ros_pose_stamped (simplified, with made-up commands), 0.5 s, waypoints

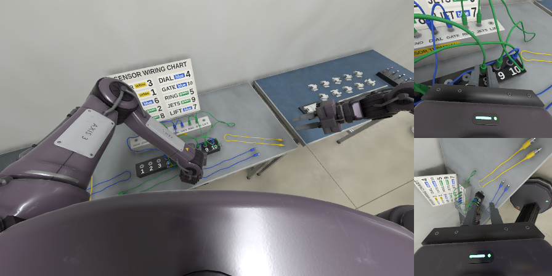R 447 -367 250, 22 65 -73, -54 -54 -64, 28. L 431 48 62, 82 -7 -57, -8 -100 0, 15. Base. Head 0 60. Camera 122 -3 707, 49 0 -87, 0 -100 0
right_pose: {position: {x: 0.4472, y: -0.3674, z: 0.2498}, orientation: {x: -0.877, y: 0.308, z: 0.006, w: 0.370}}
right_gripper: {position: 0.0285}
left_pose: {position: {x: 0.4314, y: 0.0477, z: 0.0621}, orientation: {x: 0.885, y: -0.037, z: 0.463, w: 0.019}}
left_gripper: {position: 0.0152}
base: {forward: 0.0000, left: 0.0000, turn_left: 0.000}
head: {pan: 0.001, tilt: 1.050}

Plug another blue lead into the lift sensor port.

right_pose: {position: {x: 0.4471, y: -0.3677, z: 0.2495}, orientation: {x: -0.877, y: 0.308, z: 0.006, w: 0.370}}
left_pose: {position: {x: 0.4137, y: 0.0483, z: 0.0790}, orientation: {x: 0.886, y: -0.037, z: 0.462, w: 0.019}}
left_gripper: {position: 0.0285}
base: {forward: 0.0001, left: 0.0001, turn_left: 0.000}
head: {pan: -0.001, tilt: 1.050}
